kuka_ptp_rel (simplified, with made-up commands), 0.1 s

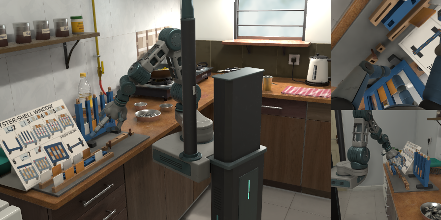R joints 27 -105 6 132 27 22 43, 424 231 944, 47 17 -87, 81 30 50, 14, tips 0 0 152, 126 0 136, 0 33 157, -127 0 135. Torso joints 587. Base. Camera -1014 1099 1548, 73 -62 -30, -66 -75 -4

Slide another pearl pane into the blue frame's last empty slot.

PTP_REL {A1 -2.76, A2 -1.55, A3 2.08, A4 -1.49, A5 1.49, A6 1.15, A7 3.43}
GRIP(14.0)
